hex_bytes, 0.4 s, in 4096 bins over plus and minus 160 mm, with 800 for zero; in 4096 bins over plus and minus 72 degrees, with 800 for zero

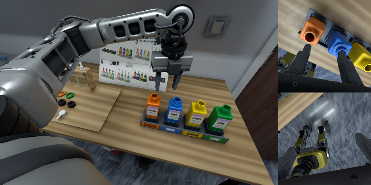R 331 24 5, 0 100 0, 80 0 -60, 110. L 95 270 332, 0 100 0, 100 0 6, 50. Base. Head 37 42. Camera 468, 0 67 74, 100 0 0

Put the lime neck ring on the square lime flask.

80080080080080080000098640B64F80780079A8B9800800800800800
